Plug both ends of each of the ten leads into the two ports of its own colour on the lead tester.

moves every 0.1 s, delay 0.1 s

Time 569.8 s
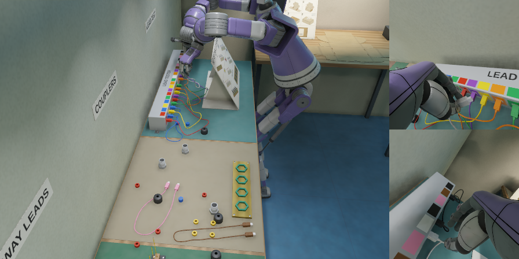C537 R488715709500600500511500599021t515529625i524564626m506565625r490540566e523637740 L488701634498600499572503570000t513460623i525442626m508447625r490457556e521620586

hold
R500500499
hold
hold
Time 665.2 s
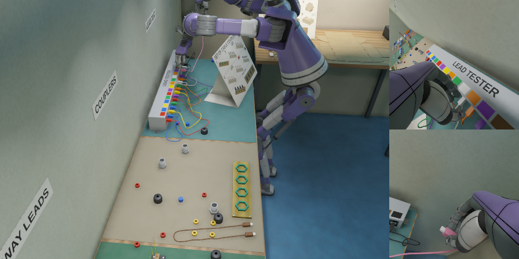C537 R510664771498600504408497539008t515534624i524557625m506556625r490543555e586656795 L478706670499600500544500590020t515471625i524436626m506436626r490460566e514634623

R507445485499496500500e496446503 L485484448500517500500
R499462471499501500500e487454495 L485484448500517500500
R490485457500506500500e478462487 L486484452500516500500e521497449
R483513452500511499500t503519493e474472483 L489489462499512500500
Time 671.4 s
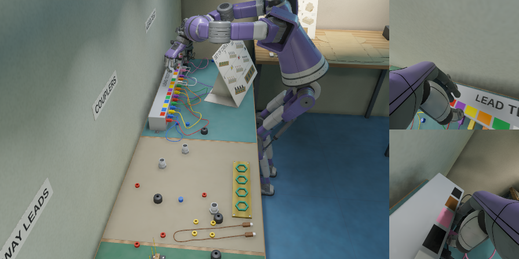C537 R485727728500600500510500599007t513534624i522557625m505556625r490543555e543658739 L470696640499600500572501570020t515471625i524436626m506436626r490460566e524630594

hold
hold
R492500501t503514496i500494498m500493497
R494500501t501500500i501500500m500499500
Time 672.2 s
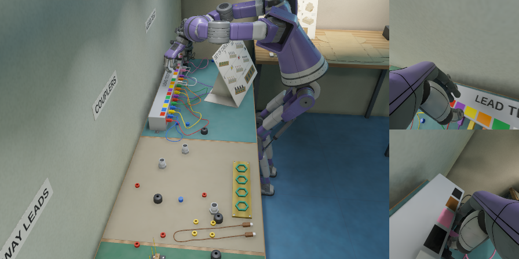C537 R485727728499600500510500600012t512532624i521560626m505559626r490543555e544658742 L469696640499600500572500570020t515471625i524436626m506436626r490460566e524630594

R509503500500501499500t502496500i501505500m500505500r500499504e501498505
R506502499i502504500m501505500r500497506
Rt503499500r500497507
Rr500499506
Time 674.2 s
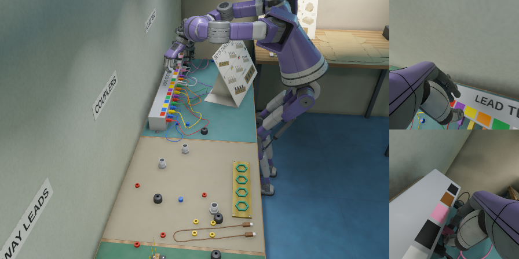C537 R488727728500600500511500599005t519532625i522556626m504549621r490540566e544657743 L469696640499600500572500570020t515471625i524436626m506436626r490460566e524630594

R497499500
R495499501
R492498501500500501500
R490498501
R489499501t502509499m500498498
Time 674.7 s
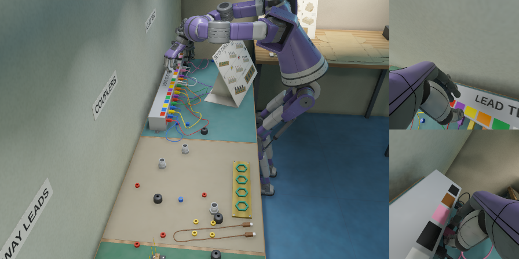C537 R487727728501600500511500599005t518532625i522557626m504549621r490540566e544657742 L469696640499600500572501570020t515471625i524436626m506436626r490460566e524630594

R487499501t503513498m501497497
R486500501
R487499501t504516496
R486499502t505519495m500497498
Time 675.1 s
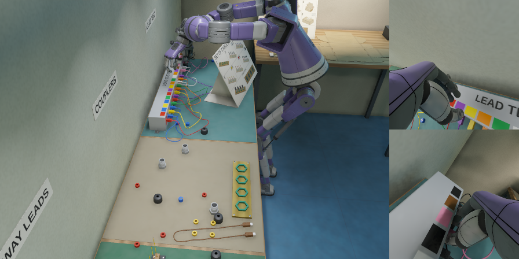C537 R486727728502600500511500599005t518534626i522558627m504552621r490540566e543658739 L470696640499600500572501570020t515471625i524436626m506436626r490460566e524630594

Rt505521493
R486499503
hold
hold
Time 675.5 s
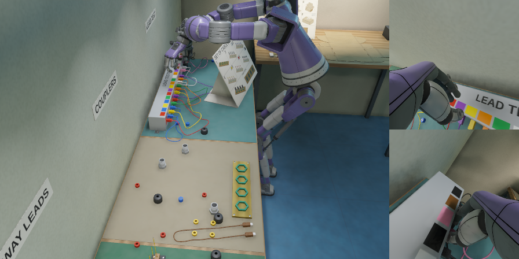C537 R486727727502600500511500599005t517537626i522560627m503553622r490540566e543658739 L470696640499600500572501570020t515471625i524436626m506436626r490460566e524630594

R489499504t498499499i501497498m504503503
R492499503t498493498i502504498m505511504
R496500503t497490498i502505497m504514504
R499499502t498491498i501505497m503516504
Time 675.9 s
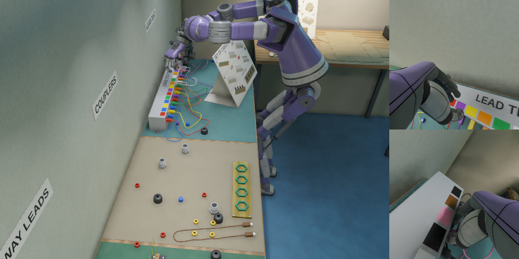C537 R486727727502600500511500599010t516534624i524562626m505555623r490540566e543658740 L470696640499600500572501570020t515471625i524436626m506436626r490460566e524630594

R503492503t499496500m505517504
R506484503t500500501i500501501m505516504
R509477500500500500500t501502501i499499502m500501500
R508475499m497494499
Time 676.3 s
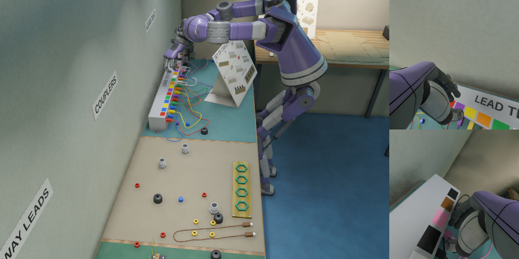C537 R488723728500600500511500599026t514528624i524566625m510573627r490540566e544655745 L469696640499600500572500570020t515471625i524436626m506436626r490460566e524630594

R506479499m497492498
R503486500
R501494499
R501498499
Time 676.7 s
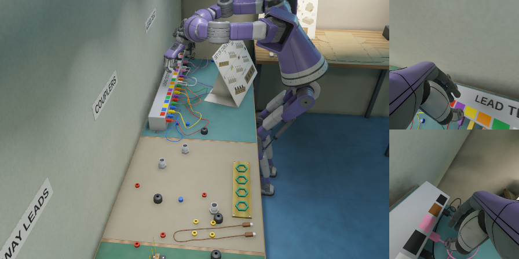C537 R490715728500600500511500599020t515529624i523564626m507565625r490540566e544651748 L469696640499600500572500570020t515471625i524436626m506436626r490460566e524630594

hold
hold
R498498496501495499500t500499500i500502500m500501500 L501500500500505500500t500501500i500499500m500498500
R496495490501490499500 L502501500500512500500
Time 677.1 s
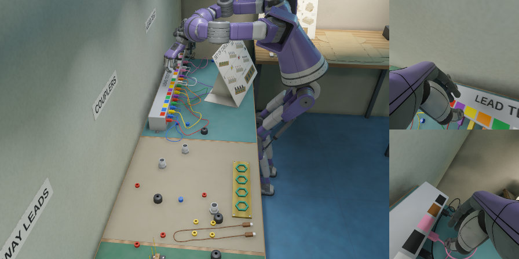C537 R490715727500600500510500599020t515529624i523564626m507565625r490540566e544651748 L469696640499600500572500569020t515471625i524436626m506436626r490460566e524630593

R496493481501482499500 L504502500500520500500
R496493475501475500500t500499500 L506504501500527500500
R496493471500470500500 L507504501500532500500
R496493470500469500500 L507504501500534500500e520504473
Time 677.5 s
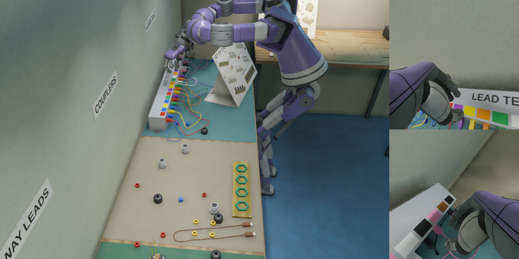C537 R488712719501600502482498598023t515528624i523566626m507566625r490540566e544649746 L471697640499600500590501544022t515472625i524435626m506434626r490460566e530632585

R496492469500469500500 L507504501500534500500e521504475
R496492470500470500500 L507504502501533500500e520506477
R496493470500469500500 L507505502501534500500e520507479
R496492470500469500500 L507503501500533500500
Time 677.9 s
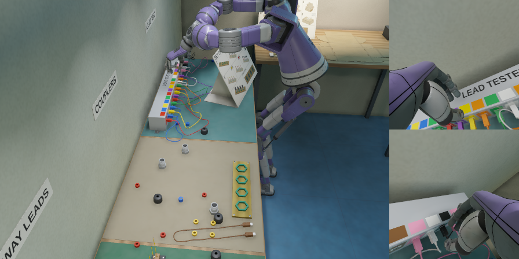C537 R486709707500600502441498581023t515528624i523566626m507566625r490540566e543645746 L474699641500600501600500497023t515472625i524435626m506434626r490460566e538634575

R496492470500469500500e500490501 L507503501500533500500
R496493469499469500500e500491501 L507505501500534500500
R496493470499470500500e500492501 L507504501500534500500
R496492472500472500500 L506503501500534500500
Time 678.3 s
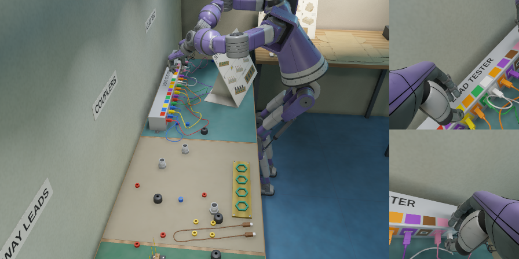C537 R485706694499600502412498548023t515528624i523566626m507566625r490540566e543641746 L477701641500600501588501452023t515472625i524435626m506434626r490460566e543636571

R497494479500478500500 L507504501500534500500
R498496486499485500500 L506504501500534500500
R499499494499493500500 L507505502500534500500
L507504503500534500500
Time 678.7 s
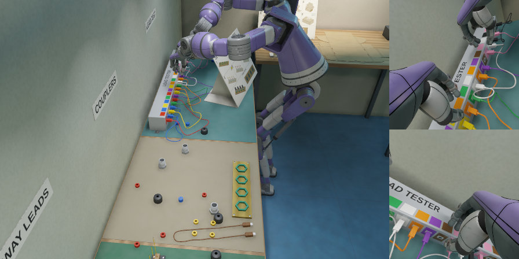C537 R484704686499600502402498521023t515528624i523566626m507566625r490540566e543640746 L479702642500600501556500417023t515472625i524435626m506434626r490460566e543638571

L507504502500534500500e489501509
L507504501500534500500e486501512
L507504502500533500500e484502514
R500501500 L507505502500532500500e485504514
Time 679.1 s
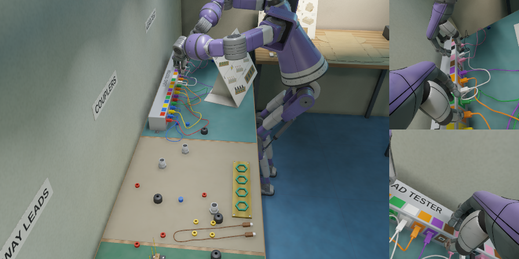C537 R484704686499600502402498521023t515528624i523566626m507566625r490540566e543640746 L482704642500600500511500401023t515472625i524435626m506434626r490460566e537639575

L505503501500525500500e488502512
L503501501500517500500
L502501501500508500500
L501500500500503500500
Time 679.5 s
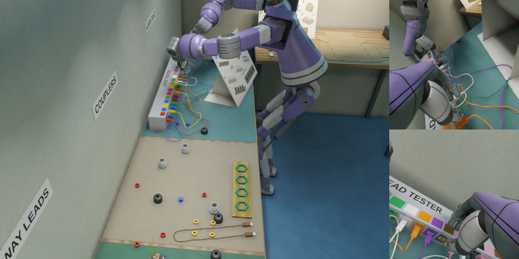C537 R484704686499600502402498521023t515528624i523566626m507566625r490540566e543640746 L484705643500600501479501402023t515472625i524435626m506434626r490460566e534640579

hold
hold
hold
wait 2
B501502502
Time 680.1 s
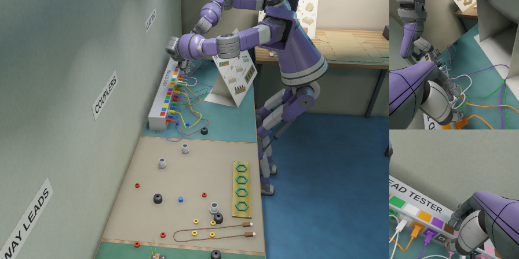C537 R484704686499600502402498521023t515528624i523566626m507566625r490540566e543640746 L484705643501600501478501402023t515472625i524435626m506434626r490460566e534640579

B502505505
B502509508
B503511510
B503514512
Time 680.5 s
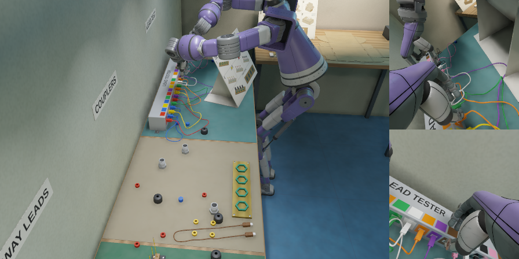C537 R482704681499600502402498519023t515528624i523566626m507566625r490540566e540640742 L483705638500600501480501402023t515472625i524435626m506434626r490460566e534640575

B504516515
B504518518
B505521520
B506524522
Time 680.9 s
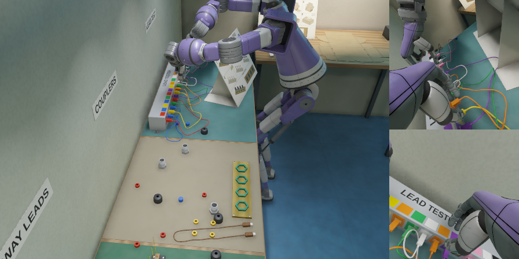C537 R478704668499600501401498515023t515528624i523566626m507566625r490540566e533640731 L482705625500600501485501401023t515472625i524435626m506434626r490460566e535640564

B507526524
B507528527
B507530528
B508533530
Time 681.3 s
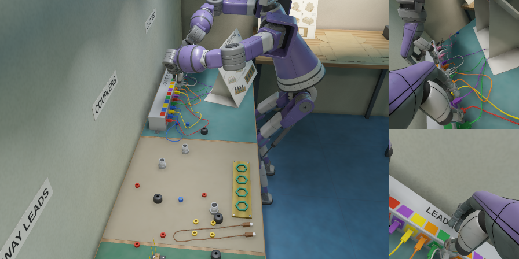C537 R473704647498600501400498507023t515528624i523566626m507566625r490540566e523640714 L480705604500600501493501400023t515472625i524435626m506434626r490460566e538640548

B508534531
B508536533
B508536534
B509538536
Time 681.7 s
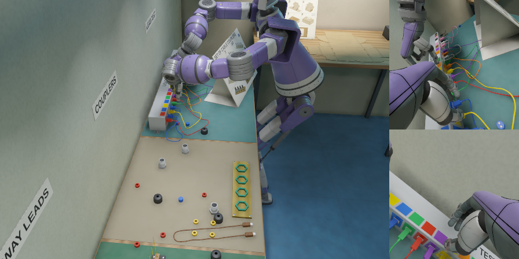C537 R469704620498600501400498498023t515528624i523566626m507566625r490540566e513640692 L480705578500600501502501400023t515472625i524435626m506434626r490460566e542640528

L500500500 B509539537
B509540537
B509541538
B510543539
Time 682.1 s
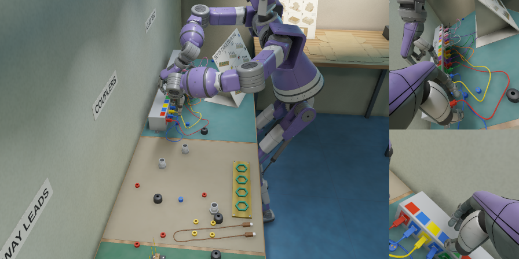C537 R467704590498600501401498487023t515528624i523566626m507566625r490540566e504640666 L483705549500600501513501401023t515472625i524435626m506434626r490460566e550640506

B510543540
B510543540
B510543540
B510543540
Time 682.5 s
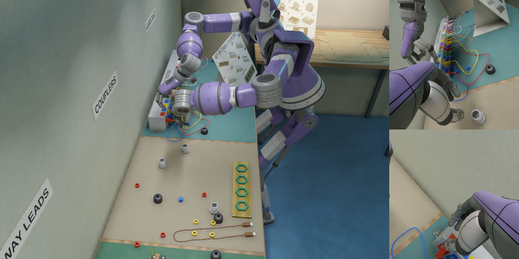C537 R469704557498600501403498476023t515528624i523566626m507566625r490540566e497640637 L489705518500600501524501403023t515472625i524435626m506434626r490460566e561640483

B510543540
B509542540
B509541538
B509540538
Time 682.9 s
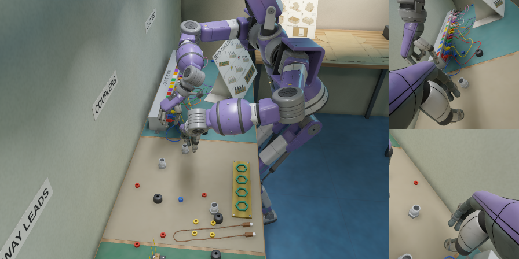C537 R475704525498600501406498465023t515528624i523566626m507566625r490540566e493640607 L499705489500600501535501406023t515472625i524435626m506434626r490460566e575640462

B509540537
B509539536
B509537534
B508534532
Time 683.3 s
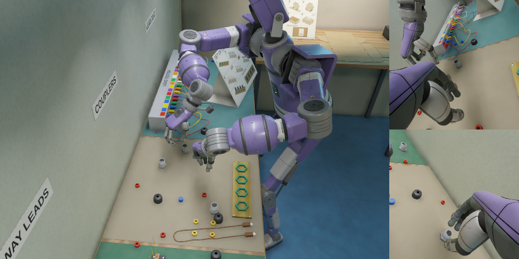C537 R483704496498600501410498456023t515528624i523566626m507566625r490540566e493640580 L511705463500600501544501410023t515472625i524435626m506434626r490460566e589640444

B508534532
B508532530
B507530527
B507528526
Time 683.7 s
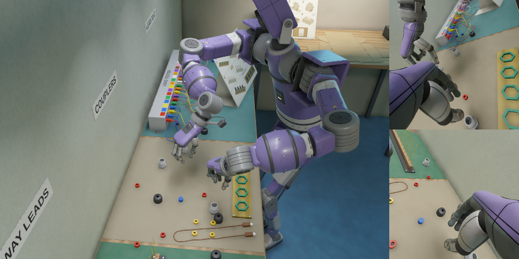C537 R493704473498600500414498448023t515528624i523566626m507566625r490540566e495640558 L523705442500600501552501414023t515472625i524435626m506434626r490460566e602640430

B506525524
B506522522
B505520519
B505518517
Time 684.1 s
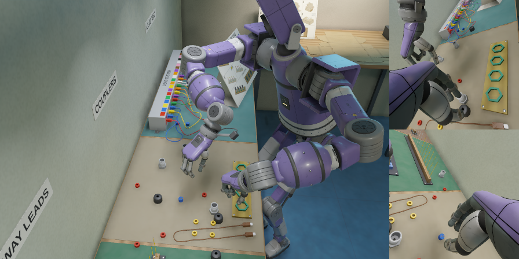C537 R501704457498600500418498443023t515528624i523566626m507566625r490540566e497640541 L533705428500600501557501418023t515472625i524435626m506434626r490460566e613640421

B504516514
B503513512
B502510509
B502507507
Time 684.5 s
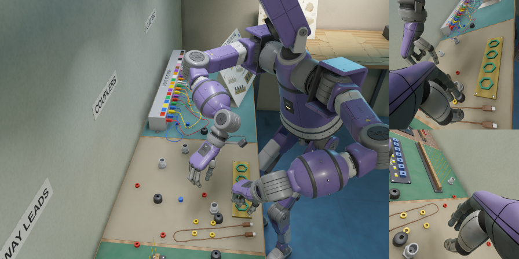C537 R506704447498600500420498440023t515528624i523566626m507566625r490540566e499640532 L539705420500600501560501420023t515472625i524435626m506434626r490460566e619640416

B501505504
hold
hold
hold
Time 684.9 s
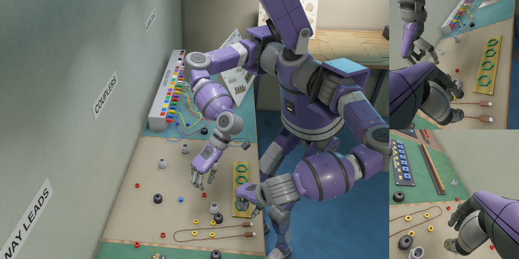C537 R507704446498600500421498439023t515528624i523566626m507566625r490540566e500640530 L540705418500600501561501420023t515472625i524435626m506434626r490460566e621640415

hold
hold
hold
L501504500500504500500
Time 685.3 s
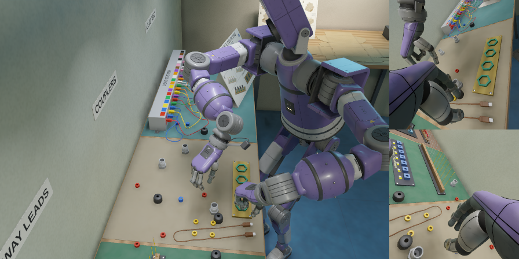C537 R507704446498600500420498439023t515528624i523566626m507566625r490540566e500640530 L540705418500600501560501420023t515472625i524435626m506434626r490460566e621640415

L501509501500508500500
L502517501500515500500
L503523501500522500500
L504528501500527500500
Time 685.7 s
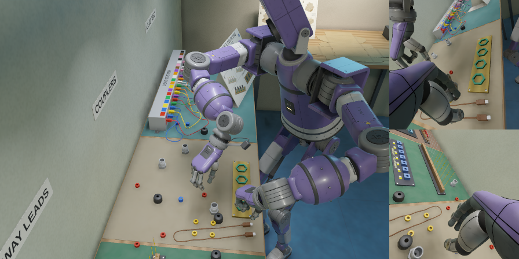C537 R507704446498600500420498439023t515528624i523566626m507566625r490540566e500640530 L541711419500600501543501410023t515472625i524435626m506434626r490460566e615643415

L504530501500527500500
L504532501500522500500e474513503
L502531501500516500500e479511504
L501523500500508500500
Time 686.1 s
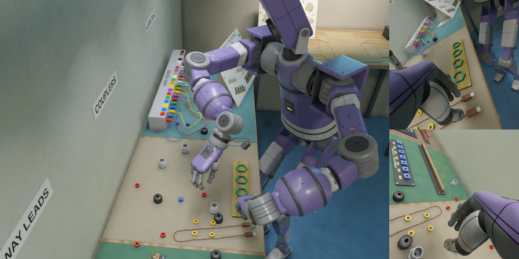C537 R507704446498600500420498439023t515528624i523566626m507566625r490540566e500640530 L542724419500600501513501401023t515472625i524435626m506434626r490460566e605648416

L501515500
L500506500
hold
hold
